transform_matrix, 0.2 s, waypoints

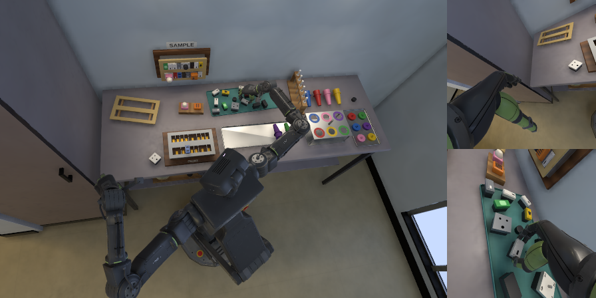R 440 -536 44, 0 -1 -100, 92 38 0, 40, tips 15 19 124, 24 74 125, 6 74 125, -10 40 64, -21 39 58. L 302 356 306, 0 0 -100, -100 0 0, 96, tips 15 12 123, 21 -106 124, 4 -106 125, -13 -107 122, -28 -104 102. Base. Camera -131 301 1377, 26 -35 -90, -63 -77 11
right matrix: -0.383 0.924 0.000 0.440 0.924 0.383 -0.010 -0.536 -0.009 -0.003 -1.000 0.044; gripper: 0.040; thumb: 0.015 0.019 0.124; index: 0.024 0.074 0.125; middle: 0.006 0.074 0.125; ring: -0.010 0.040 0.064; little: -0.021 0.039 0.058
left matrix: 0.000 -1.000 0.000 0.302 -1.000 0.000 0.000 0.356 0.000 0.000 -1.000 0.306; gripper: 0.096; thumb: 0.015 0.012 0.123; index: 0.021 -0.106 0.124; middle: 0.004 -0.106 0.125; ring: -0.013 -0.107 0.122; little: -0.028 -0.104 0.102
base: 0.000 0.000 0.000

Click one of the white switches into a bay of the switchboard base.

right matrix: -0.383 0.924 0.001 0.441 0.923 0.383 -0.010 -0.536 -0.010 -0.003 -1.000 0.052; gripper: 0.025; thumb: 0.020 0.064 0.105; index: 0.021 0.048 0.117; middle: 0.005 0.050 0.116; ring: -0.010 0.040 0.061; little: -0.020 0.039 0.056
left matrix: 0.000 -1.000 -0.001 0.302 -1.000 0.000 -0.001 0.356 0.001 0.001 -1.000 0.306
